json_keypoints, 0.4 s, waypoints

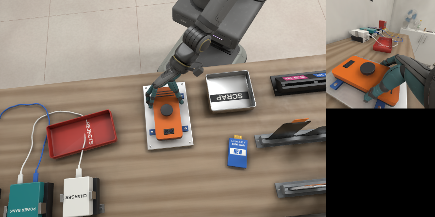R 543 112 832, 48 38 -79, 62 -78 0, 81, tips 13 -10 104, 18 88 105, 3 89 105. Camera 781 299 1588, -27 -23 -94, -54 84 -5
{"arm": {"points": [484.8, 65.8, 926.9, 511.7, 151.2, 832.4, 574.1, 72.2, 832.4], "thumb": [12.7, -9.7, 103.5], "index": [17.8, 87.9, 104.6], "middle": [3.4, 88.8, 105.3]}}

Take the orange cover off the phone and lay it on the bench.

{"arm": {"points": [484.8, 65.8, 926.8, 517.8, 143.4, 832.4, 568.1, 80.0, 832.5], "thumb": [13.4, 25.6, 103.9], "index": [17.3, 64.1, 106.6], "middle": [3.4, 74.1, 105.1]}}
